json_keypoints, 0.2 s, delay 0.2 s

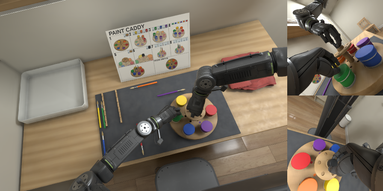R 406 -68 135, 22 -13 -97, -83 50 -26, 20, tips 13 22 104, 17 55 105, 2 55 105, -9 34 53, -18 33 48. L 416 17 85, 21 -53 -82, -31 76 -57, 3, tips 13 -33 103, 20 -48 105, 5 -48 105, -8 -34 55, -18 -33 50. Base. Camera 195 154 894, 40 0 -91, -22 -97 -9
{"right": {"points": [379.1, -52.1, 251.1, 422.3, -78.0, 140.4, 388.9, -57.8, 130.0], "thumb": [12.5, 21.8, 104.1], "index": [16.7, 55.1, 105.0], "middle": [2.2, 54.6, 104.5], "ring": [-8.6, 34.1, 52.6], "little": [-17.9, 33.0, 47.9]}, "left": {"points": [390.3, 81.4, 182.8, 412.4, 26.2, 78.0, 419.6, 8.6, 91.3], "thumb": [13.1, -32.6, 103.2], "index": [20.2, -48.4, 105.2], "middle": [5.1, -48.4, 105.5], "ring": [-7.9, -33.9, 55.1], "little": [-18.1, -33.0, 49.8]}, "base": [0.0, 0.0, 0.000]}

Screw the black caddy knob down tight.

{"right": {"points": [407.0, -34.5, 250.4, 407.9, -78.5, 138.1, 407.3, -54.6, 131.5], "thumb": [17.6, 62.4, 82.2], "index": [16.5, 32.6, 95.6], "middle": [4.0, 33.6, 94.6], "ring": [-8.5, 34.0, 49.6], "little": [-17.4, 33.0, 44.7]}, "left": {"points": [390.6, 80.5, 176.6, 408.9, 34.9, 64.6, 423.6, -1.0, 91.6], "thumb": [10.1, -9.2, 106.6], "index": [20.2, -48.5, 105.3], "middle": [5.1, -48.5, 105.5], "little": [-18.0, -33.0, 49.8]}, "base": [0.1, 0.1, 0.000]}
